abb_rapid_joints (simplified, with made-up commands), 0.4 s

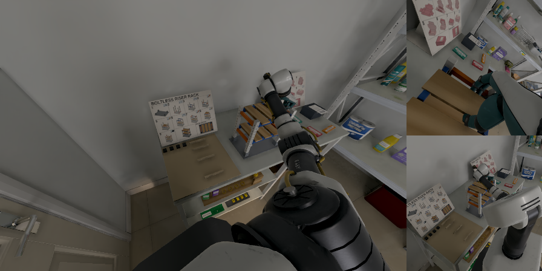R joints 33 57 65 12 -96 71, 372 -743 269, 3 1 -100, -18 -98 -1, 44, tips 16 16 124, 24 76 125, 6 76 125, -10 42 56, -22 42 51. Torso joints 457. Base. Camera 59 -50 712, 60 -37 -71, -53 -85 0
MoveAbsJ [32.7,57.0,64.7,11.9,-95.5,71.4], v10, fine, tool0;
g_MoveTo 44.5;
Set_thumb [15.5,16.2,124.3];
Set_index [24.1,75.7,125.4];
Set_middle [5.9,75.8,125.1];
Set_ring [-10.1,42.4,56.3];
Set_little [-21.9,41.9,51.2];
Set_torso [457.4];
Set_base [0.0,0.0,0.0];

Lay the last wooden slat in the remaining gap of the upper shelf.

MoveAbsJ [32.2,57.3,65.3,12.5,-95.8,71.7], v10, fine, tool0;
g_MoveTo 49.9;
Set_thumb [15.5,12.6,124.3];
Set_index [23.9,79.2,125.5];
Set_middle [5.9,79.2,125.3];
Set_ring [-10.5,41.8,56.8];
Set_little [-21.4,41.5,51.0];
